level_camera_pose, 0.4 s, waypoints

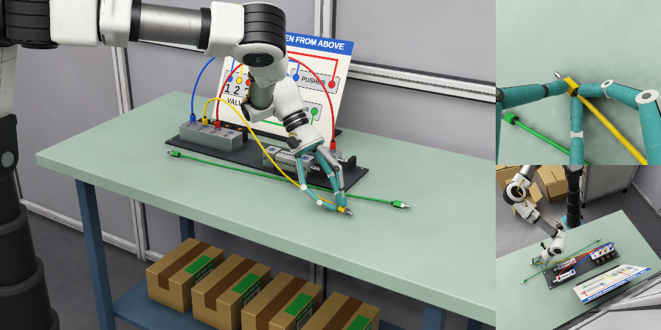R 189 746 1286, 41 76 -50, -49 64 59, 11, tips 0 -20 199, 7 2 198, -8 2 198. Base. Camera 759, -1 44 90, 100 3 0
R547687571541576450451564559011t500500500i500500500m500500500 B500500500

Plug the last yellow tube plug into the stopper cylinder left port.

R539664582525593475448535578009i486498495m514498495
